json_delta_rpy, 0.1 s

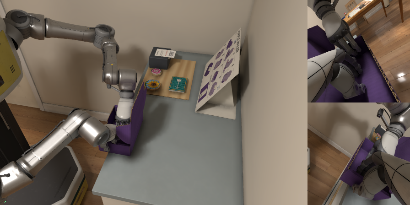R 600 -91 836, 0 -2 -100, 2 100 -2, 22, tips 16 36 133, 25 73 135, 7 74 134, -10 44 67. L 621 30 818, 0 0 -100, -13 99 0, 28, tips 15 -29 133, 25 -73 134, 7 -73 135, -11 -44 66. Base. Camera 930 -694 1689, -17 72 -68, 98 22 -1

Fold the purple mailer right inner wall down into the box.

{"right": {"position": {"x": 0.1, "y": -0.4, "z": 1.1}, "rotation": {"roll": 0.2, "pitch": 0.1, "yaw": 0.0}, "grip": 0.05, "thumb": {"thumb_x": 0.3, "thumb_y": 2.5, "thumb_z": -0.3}}, "left": {"grip": 0.25}}
